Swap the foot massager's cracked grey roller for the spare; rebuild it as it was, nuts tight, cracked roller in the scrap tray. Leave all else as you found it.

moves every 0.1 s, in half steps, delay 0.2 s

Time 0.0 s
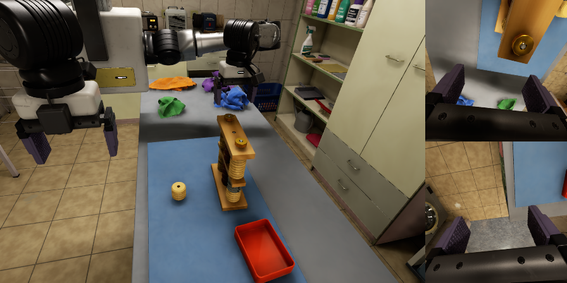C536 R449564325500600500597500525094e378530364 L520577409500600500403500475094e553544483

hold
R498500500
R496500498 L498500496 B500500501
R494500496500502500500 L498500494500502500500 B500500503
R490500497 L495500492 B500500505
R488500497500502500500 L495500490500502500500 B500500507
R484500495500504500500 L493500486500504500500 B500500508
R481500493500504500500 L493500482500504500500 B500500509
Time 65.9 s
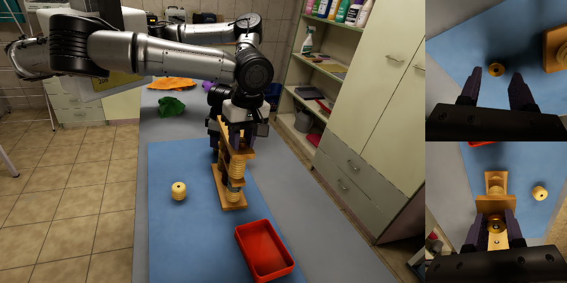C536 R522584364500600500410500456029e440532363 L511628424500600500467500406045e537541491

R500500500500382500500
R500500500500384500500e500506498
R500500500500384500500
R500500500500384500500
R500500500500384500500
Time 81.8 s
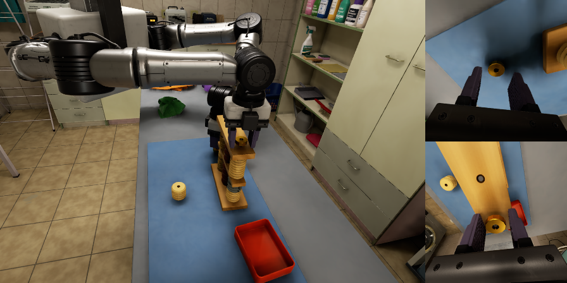C536 R522584364500600500600500498039e441540361 L511628424500600500467500406045e537541491

R500500500500612500500e498486504
R500500500500614500500
R500500500500614500500
R500500500500612500500
R500500500500612500500
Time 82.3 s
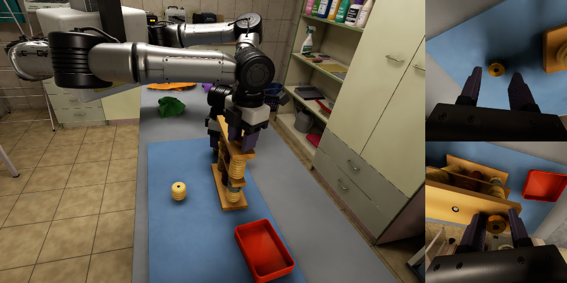C536 R522584364500600500552500414039e440537361 L511628424500600500467500406045e537541491

R500500500500612500500
R500500500500612500500
R500500500500612500500
R500500502500612500500e498486506
R500500500500614500500
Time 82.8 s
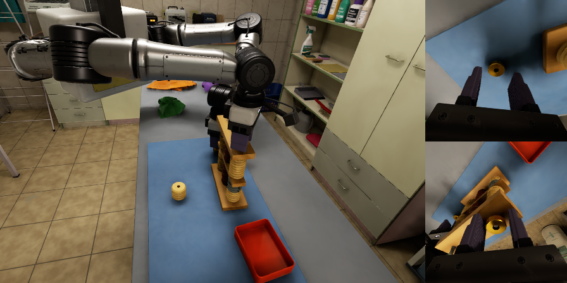C536 R522584364500600500455500411039e440535362 L511628424500600500467500406045e537541491

R500498500500606500461
R500500500500566500500
hold
R500500500
R500500500500490500500
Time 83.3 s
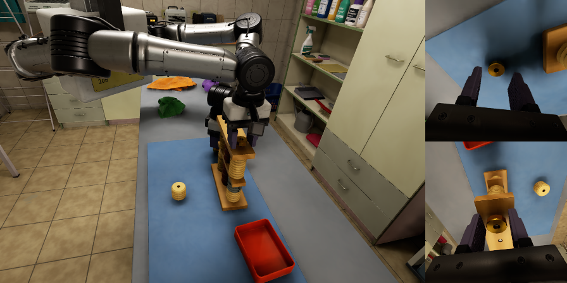C536 R522584364500600500402500478039e441532363 L511628424500600500467500406045e537541491

R500500500500456500500
R500500500500420500500
R500500500500400500500
R500500500500394500500
R502500500500392500500
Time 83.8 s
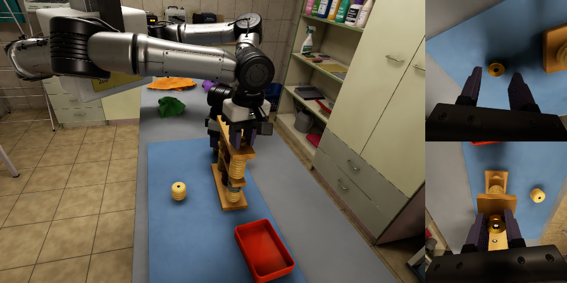C536 R522584365500600500412500452027e440533362 L511628424500600500467500406045e537541491

R502500500500392500500e502504500
R502500500500392500500
R502500500500392500500
R500500500500392500500
R500500500500392500500
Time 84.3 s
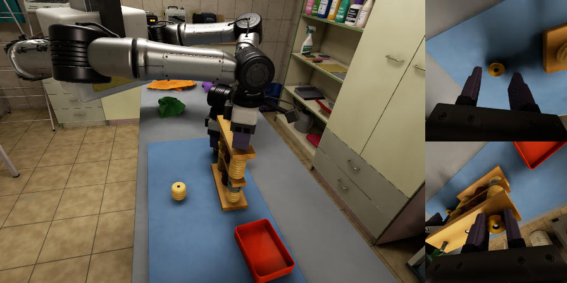C536 R522584364500600500489500401027e440535362 L511628424500600500467500406045e537541491

R502500500500392500500
R502500500500392500500
R502500500500392500500
R500500500500392500500
R500500500500392500500
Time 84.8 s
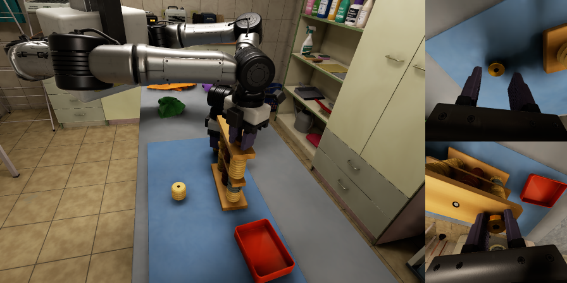C536 R522584364500600500576500435027e441538361 L511628424500600500467500406045e537541491

R500500500500392500500
R500500500500392500500
R500498500500392500500
R500498500500392500500
R500500500500392500500
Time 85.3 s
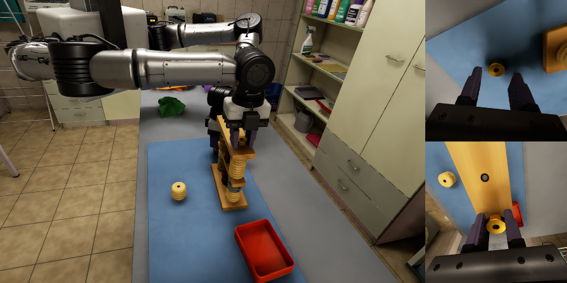C536 R522584364500600500597500526027e441540360 L511628424500600500467500406045e537541491

R500498500500392500500
R500496500500400500500e502496502
R500494500500434500500
hold
R500496500500496500500
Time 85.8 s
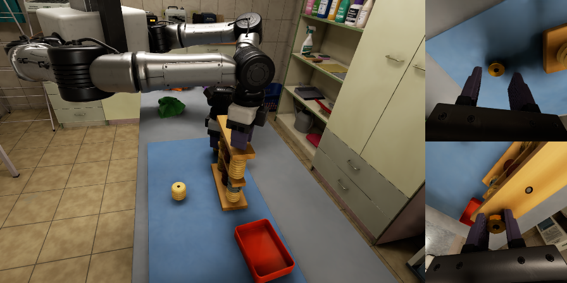C536 R522583364500600500535500594027e440542360 L511628424500600500467500406045e537541491

hold
hold
hold
R500490500
R500480498
R497468490500508500500
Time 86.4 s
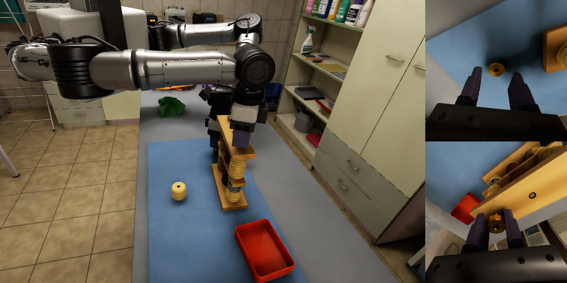C536 R522582364500600500524500597027e440541360 L511628424500600500467500406045e537541491

R494466478500516500500
R490476465500528500500
R487490455500534500500 L500498498500500500530
R487500451500538500500 L496486496500504500500
R487500451500540500500 L491468493500510500500
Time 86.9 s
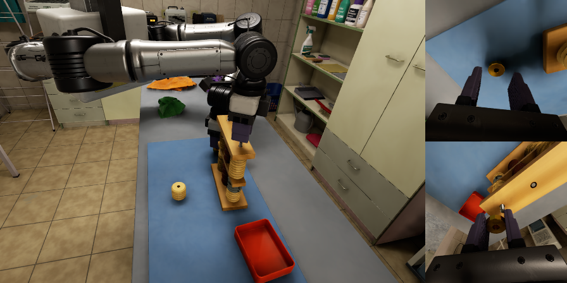C536 R521576360500600500535500594027e439538360 L511628424500600500467500406045e537541491

R487500451500540500500 L483442485500520500500
R487500451500540500500 L477420480500528500500
R487500451500538500500 L470406476500532500500e485446493
R487500451500538500500 L470402476500534500500e481444489
R487502453500540500500 L468400476500534500500
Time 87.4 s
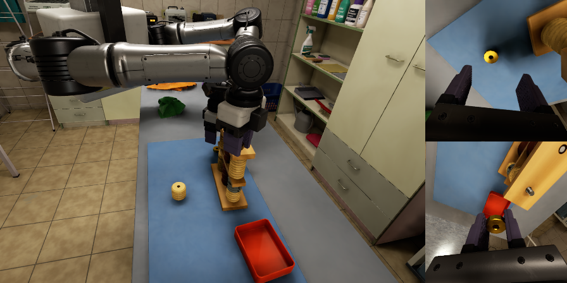C536 R517576348500600500565500576027e436538356 L508617422500600500455500411075e535536491

R487504455500540500500 L470400476502534500500
R487508459500538500500 L472402474502534500500
R487512463500538500500 L478408467500536500500
R488518467500540500500 L493422458500536500500e483470479
R488522471500540500500 L510438449500536500500e482480467
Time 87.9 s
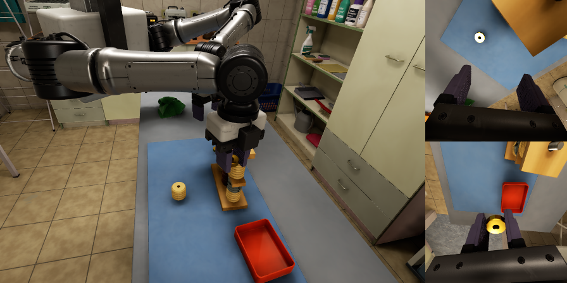C536 R513577336500600500587500549027e434539354 L500591416500600500430500428075e531523488

R490528477500540500500 L529458434500536500500
R491532483500538500500 L547478425500536500500
R491536487500538500500 L556492418500534500500
R491540489500538500500 L562498415498534500500e486528437
R493544492500540500500 L564502417498532500500e481530433
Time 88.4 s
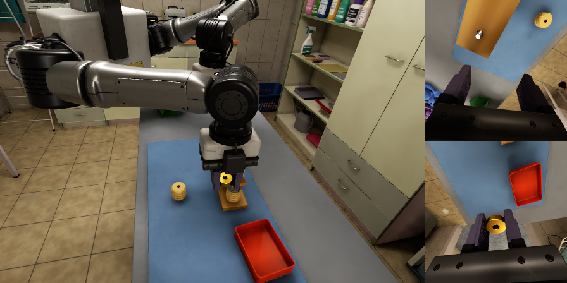C536 R510583329500600500599500515027e432542351 L504576401500600500411500455075e526521479

R494548496500540500500 L561506426500530498500e477528435
R492550499500538500500 L542516447500522498500
R492550499500538500500 L522520470498512498500
R492550499500538500500 L509516489
R494550500500540500500 L504506498
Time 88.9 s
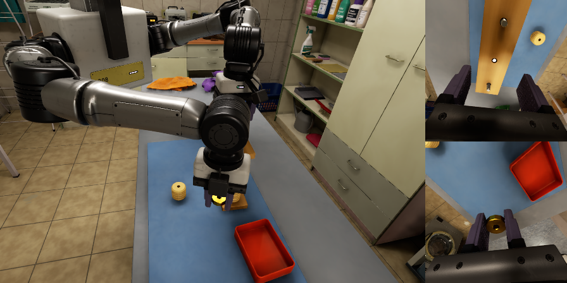C536 R508595327500600500598500479027e429547348 L518577381500600501402500480075e521528463

R494550498500540500500
R494550498500540500500
R492550499500538500500
R492552499500538500500
R492550499500540500500
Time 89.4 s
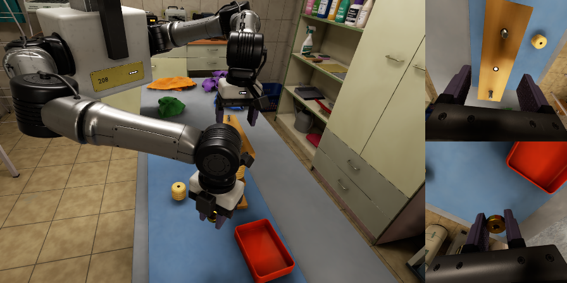C536 R506608327500600500584500446027e427554346 L519579380500600500402500482075e521530462

R494550498500540500500
R494552498500538500500
R494558498500536500500
R496566500500526500500
R498568500500514500500
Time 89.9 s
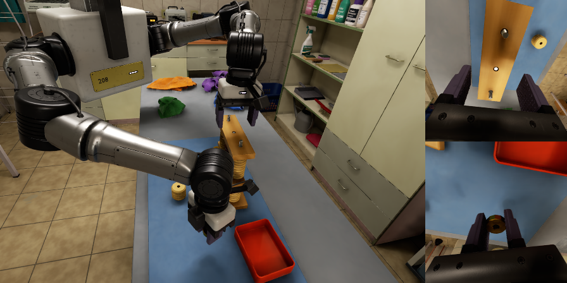C536 R505620327500600500563500422027e426560345 L519579380500600500402500482075e521530462

R500552500500506500500
R500532500
R500512500
hold
hold
